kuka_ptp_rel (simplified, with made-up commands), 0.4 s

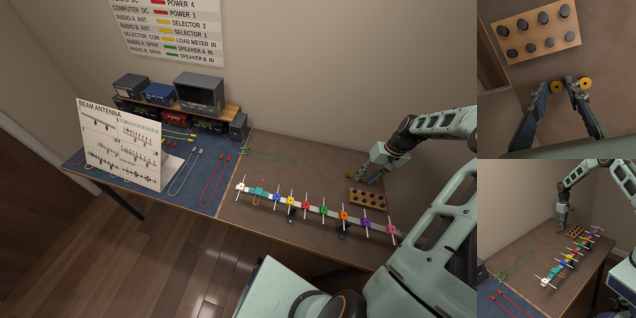R joints 13 53 13 79 -14 50 -11, 621 -52 35, 0 0 -100, -26 96 0, 36. Torso joints 346. Head 33 52. Camera -17 176 676, 52 34 -78, 55 -84 0

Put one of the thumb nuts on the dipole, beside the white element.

PTP_REL {A1 -0.03, A2 0.04, A3 -0.01, A4 -0.10, A5 -0.01, A6 0.04, A7 0.01}
GRIP(16.0)
